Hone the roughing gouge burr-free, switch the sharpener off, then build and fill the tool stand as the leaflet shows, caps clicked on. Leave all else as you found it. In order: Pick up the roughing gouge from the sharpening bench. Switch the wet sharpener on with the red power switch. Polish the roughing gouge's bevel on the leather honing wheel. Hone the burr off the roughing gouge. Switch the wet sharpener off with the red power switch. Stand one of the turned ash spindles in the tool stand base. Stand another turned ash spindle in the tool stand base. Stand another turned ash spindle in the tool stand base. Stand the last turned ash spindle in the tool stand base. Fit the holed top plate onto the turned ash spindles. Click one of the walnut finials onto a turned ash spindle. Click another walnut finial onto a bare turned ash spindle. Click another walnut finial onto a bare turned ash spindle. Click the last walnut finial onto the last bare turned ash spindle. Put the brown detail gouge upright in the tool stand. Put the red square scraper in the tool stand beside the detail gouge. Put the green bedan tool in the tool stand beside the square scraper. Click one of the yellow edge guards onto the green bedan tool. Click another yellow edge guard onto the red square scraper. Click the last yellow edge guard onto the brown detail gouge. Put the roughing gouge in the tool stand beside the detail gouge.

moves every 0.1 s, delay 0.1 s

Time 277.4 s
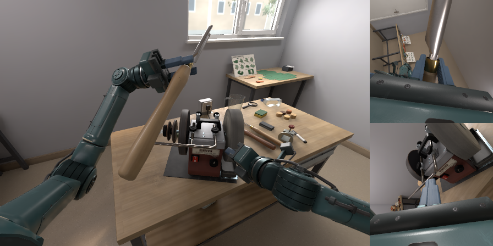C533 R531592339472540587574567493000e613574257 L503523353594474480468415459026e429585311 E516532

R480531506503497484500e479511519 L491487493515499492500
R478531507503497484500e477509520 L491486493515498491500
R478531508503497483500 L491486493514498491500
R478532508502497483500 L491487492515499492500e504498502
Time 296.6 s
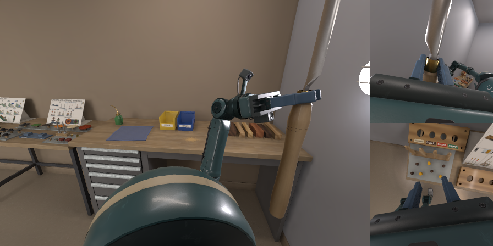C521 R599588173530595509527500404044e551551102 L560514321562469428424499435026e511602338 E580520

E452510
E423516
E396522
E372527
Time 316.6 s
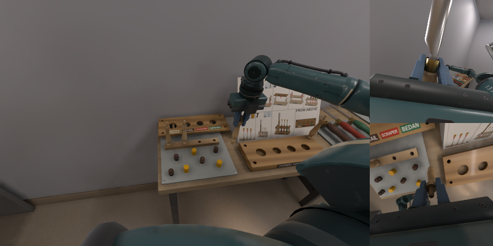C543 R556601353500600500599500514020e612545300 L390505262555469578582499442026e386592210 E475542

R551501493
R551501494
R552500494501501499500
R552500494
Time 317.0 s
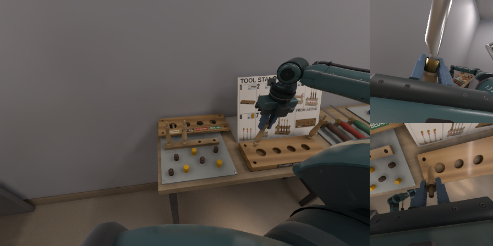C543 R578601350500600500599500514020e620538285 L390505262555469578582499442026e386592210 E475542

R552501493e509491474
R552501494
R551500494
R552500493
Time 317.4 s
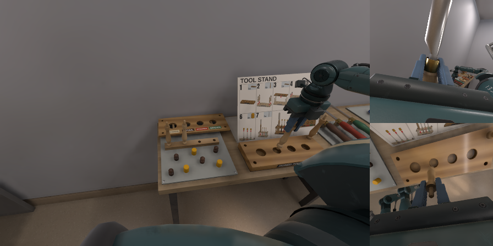C543 R601601347500600500599500514020e623533275 L390505262555469578582499442026e386592210 E475542

R552500494
R551501494
R548503495
R546505496
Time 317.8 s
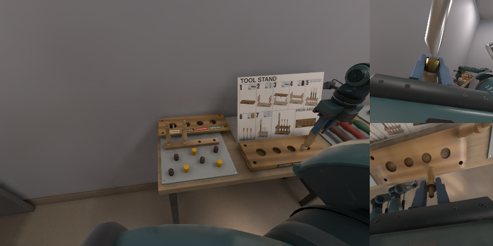C543 R624602344500600500599500514020e624531270 L390505262555469578582499442026e386592210 E475542

R540508499
R531511502
R517508502
hold
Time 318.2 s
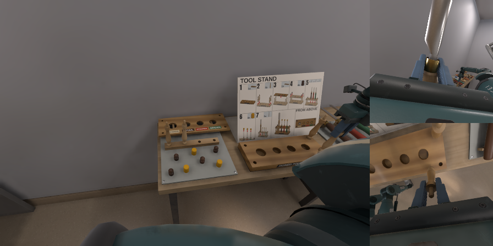C543 R640605344500600500599500514020e623533273 L390505262555469578582499442026e386592210 E475542

R500500500
hold
R501500501
R507500502
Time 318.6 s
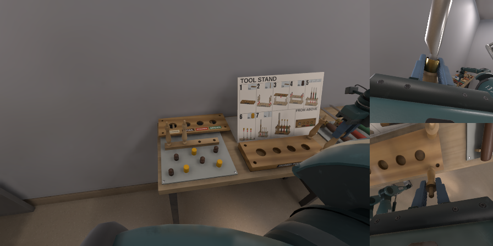C543 R640606344500600500599500514020e624533273 L390505262555469578582499442026e386592210 E475542

R513501503
R514503503
R511504503
R506503501
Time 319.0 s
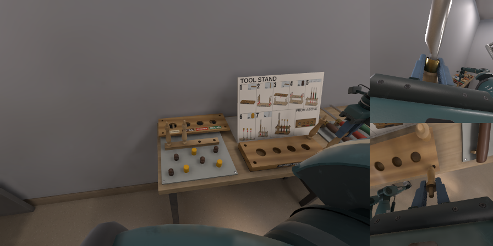C543 R645606345500600500599500514020e623534276 L390505262555469578582499442026e386592210 E475542

R502501500
hold
hold
R500501500
R500503500
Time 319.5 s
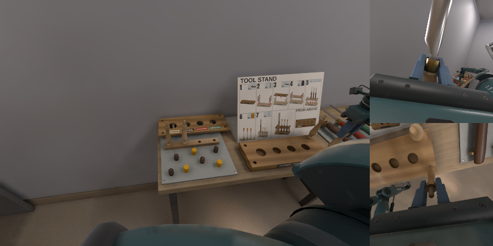C543 R646607345500600500599500514020e623534276 L390505262555469578582499442026e386592210 E475542

R500505500
R501505500
R501505500
R500506500
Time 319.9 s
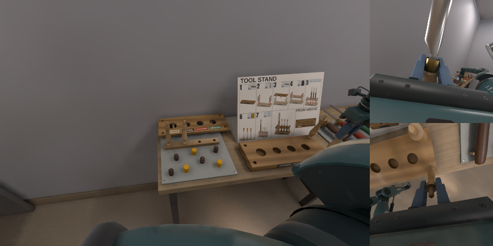C543 R646609345500600500599500514020e623535277 L390505262555469578582499442026e386592210 E475542

R500506500
R500506500
R501506500
R501505500
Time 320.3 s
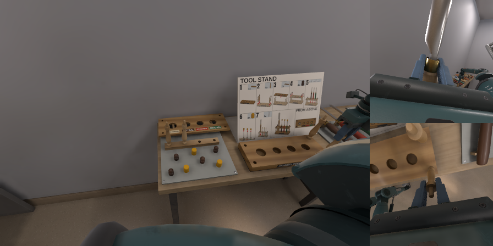C543 R646611345500600500599500514020e623535277 L390505262555469578582499442026e386592210 E475542

R500500500
hold
hold
hold
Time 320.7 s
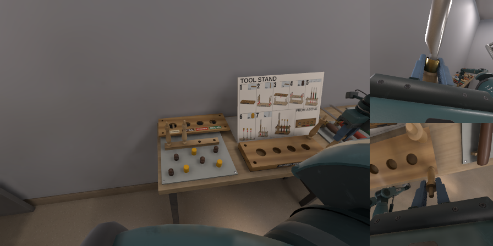C543 R646611345500600500599500514020e623535277 L390505262555469578582499442026e386592210 E475542

R501500500
hold
R501500500500500500524
hold
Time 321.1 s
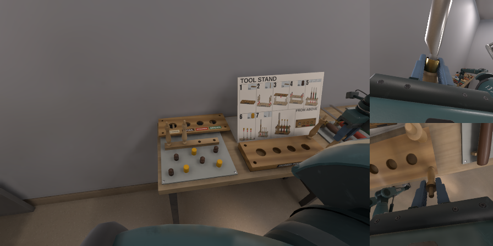C543 R646611345500600500599500514021e623535277 L390505262555469578582499442026e386592210 E475542

hold
hold
hold
hold
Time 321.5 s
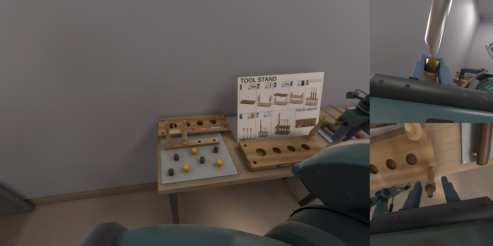C543 R646611345500600500599500514044e623535277 L390505262555469578582499442026e386592210 E475542

R500492500
R500471500
R496457499
R486462500
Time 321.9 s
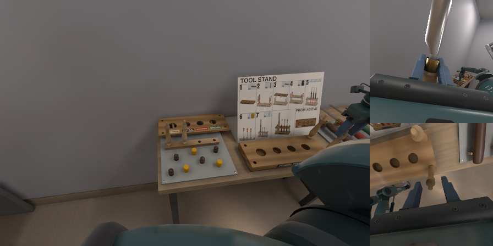C543 R645600346500600500599500514044e623533275 L390505262555469578582499443026e386592210 E475542

R473475503
R459490505
R450499505
R448502506
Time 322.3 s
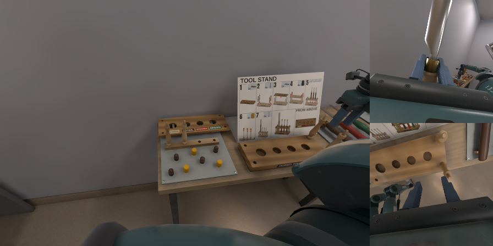C543 R629594347501600500599499514044e623531273 L390505262555469578582499442026e386592210 E475542

R447502506
R447503506
R448502506
R447502506
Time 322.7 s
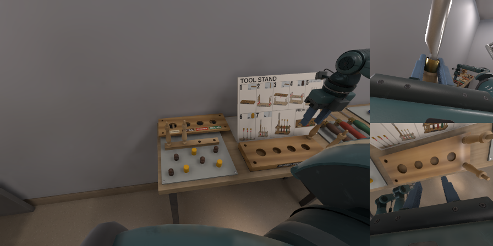C543 R605595350501600500599499514044e622533277 L390505262555469578582499442026e386592210 E475542

R447502506
R447502506
R447502505
R448502505
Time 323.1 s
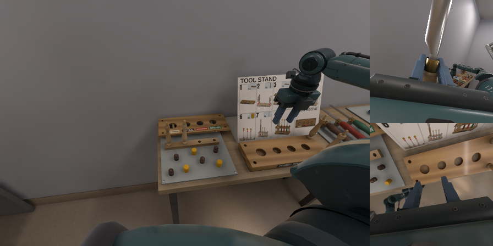C543 R581596352501600500599499514044e619538288 L390505262555469578582499442026e386592210 E475542

R448502506
R448502506
R448502506
R447502506e474515533
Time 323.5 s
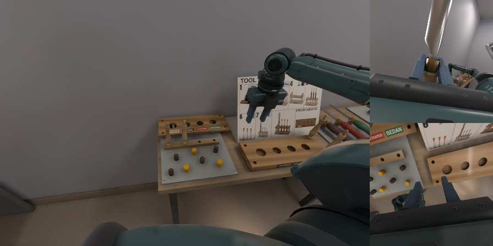C543 R558597355501600500599499514044e610547302 L390505262555469578582499442026e386592210 E475542

R448502505e470511533
R448501505500499501500
R447502505
R448502506
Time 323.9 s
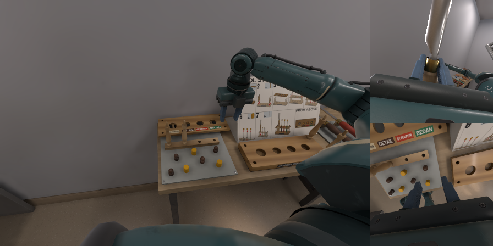C543 R534598357500600500599500514044e596552316 L390505262555469578582499443026e386592210 E475542

R448502506
R448501506500500500500
R447502505
R447502505e454501518
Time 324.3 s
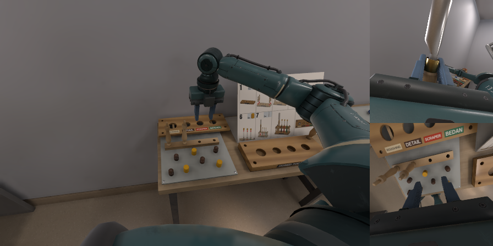C543 R511599360501600500599499514044e576556327 L390505262555469578582499443026e386592210 E475542

R456501504
R478500502
hold
hold
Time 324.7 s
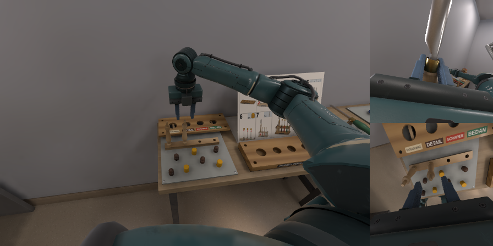C543 R499599361501600500599499514044e566556330 L390505262555469578582499442026e386592210 E475542

hold
R500500500
R500501500
R499515500
R499532501
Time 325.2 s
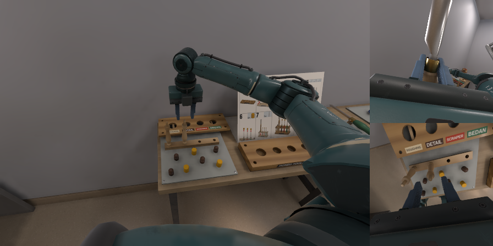C543 R499600361500600501599500514044e566557330 L390505262555469578582499442026e386592210 E475542

R499536501
R500528500
R500516500
hold
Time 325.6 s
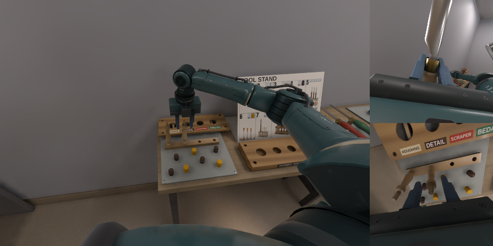C543 R499613361500600500599500514044e566562328 L390505262555469578582499442026e386592210 E475542

R500501500
R500500500500500500460
R501500500500500500460
R501500500500500500460
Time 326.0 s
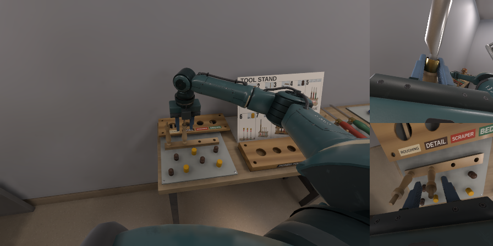C543 R499614361500600500599500514038e566562328 L390505262555469578582499442026e386592210 E475542

R500500500500500500467
hold
hold
R500499500
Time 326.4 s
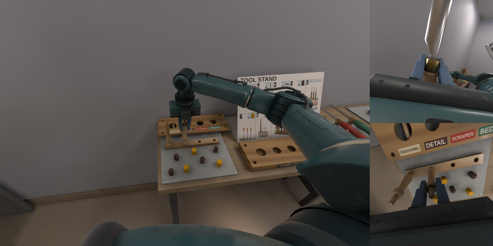C543 R499614361500600500599500514020e566562328 L390505262555469578582499442026e386592210 E475542

R500489499
R501476499
R507473499
R514478498
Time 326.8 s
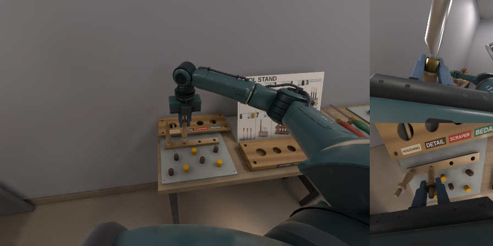C543 R500606361500600500599500514020e567559329 L390505262555469578582499442026e386592210 E475542

R527487496
R541494494e538493488
R547499493e543491484
R549500493e541494481
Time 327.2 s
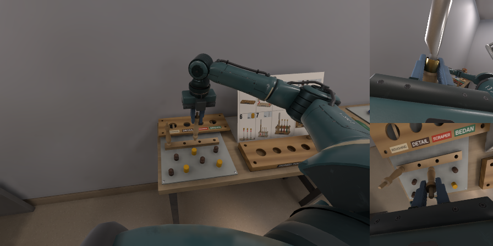C543 R516602359500600501599500514020e582556324 L390505262555469578582499442026e386592210 E475542

R548499493e540494478
R548499493e540490475
R548499493
R547500493
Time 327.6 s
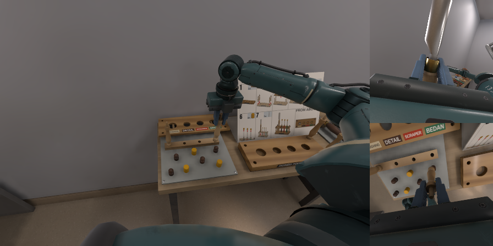C543 R537602356500600500599500514020e599552313 L390505262555469578582499442026e386592210 E475542

R544502495
R540505498
R534508501
R529509503
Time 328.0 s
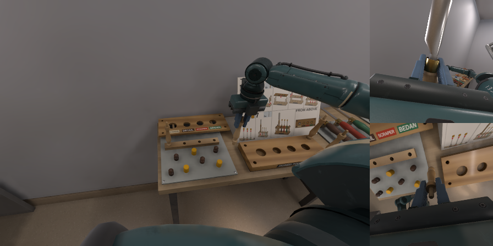C543 R555604355500600500599500515020e609548303 L390505262555469578582499442026e386592210 E475542

R519507502
R507503501
hold
hold
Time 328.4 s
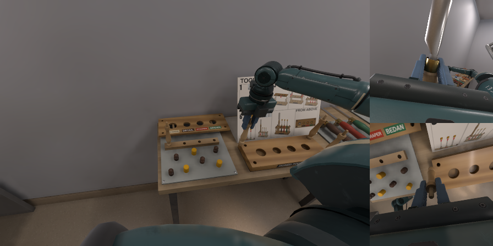C543 R560606355500600500599500515020e611547301 L390505262555469578582499442026e386592210 E475542

R508499502
R515499505
R516501505
R512503503
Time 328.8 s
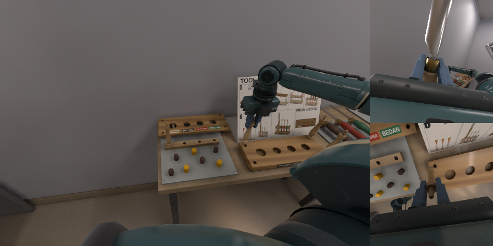C543 R565606357500600500599500515020e612546299 L390505262555469578582499442026e386592210 E475542

R507502501
hold
R500500500
hold
R500501500
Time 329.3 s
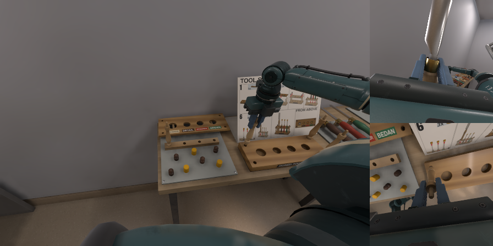C543 R566607357500600500599500514020e613546299 L390505262555469578582499442026e386592210 E475542

R500503500
R500505500
R500505500
R500505500
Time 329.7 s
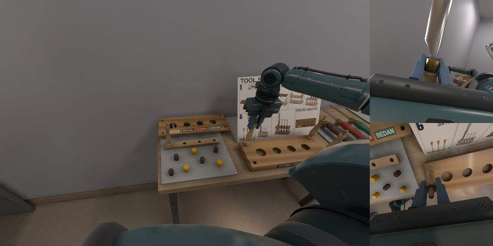C543 R566608357500600500599500515020e613546299 L390505262555469578582499442026e386592210 E475542

R500506500
R501506500
R501505500
R500505500
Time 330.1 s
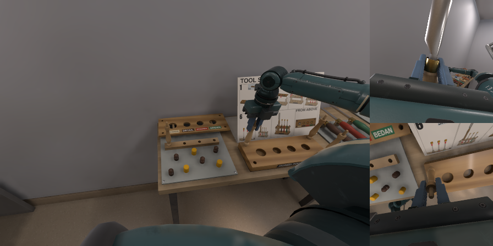C543 R566611357500600500599500515020e613546299 L390505262555469578582499442026e386592210 E475542

R500505500
R500504500
hold
hold
R500501500500500500524
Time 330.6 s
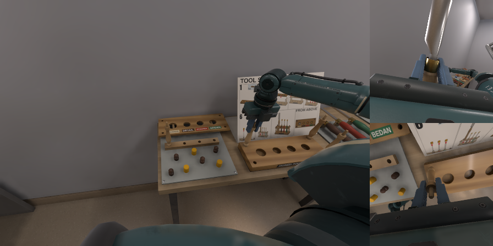C542 R566612357500600500599500514020e612547299 L390505262555469578582499442026e386592210 E475542

hold
hold
hold
hold
